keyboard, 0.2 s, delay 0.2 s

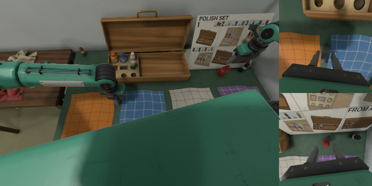R 522 505 466, -3 98 17, 99 0 17, 50. L -123 566 274, 0 100 8, 100 1 -9, 40. Base. Head -15 62. Camera 1410, 0 88 47, 100 0 0

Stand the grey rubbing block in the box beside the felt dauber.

-
